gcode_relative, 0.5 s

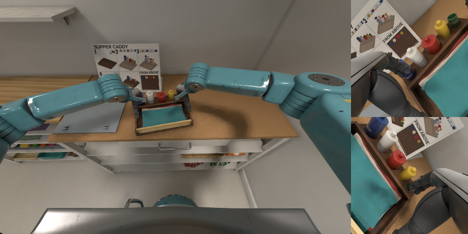R 569 -43 937, 0 -13 -99, 92 39 -5, 96, tips 15 -10 123, 21 102 125, 4 105 125. L 534 180 937, 0 -1 -100, -100 -5 0, 96, tips 15 9 124, 21 -101 125, 4 -104 125. Base. Head 0 52. Camera 142 0 1359, 62 0 -79, 0 -100 0

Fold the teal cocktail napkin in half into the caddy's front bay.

T1 G91 G1 X-30.0 Y-49.9 Z32.2 A4.9 B-0.5 C-3.1 S96.0
T1 M100 (index) 0.1 2.9 -0.2
T2 G91 G1 X-54.8 Y20.3 Z33.0
T2 M100 (index) 0.1 -4.0 -0.7
T2 M100 (middle) -0.8 -0.5 1.0
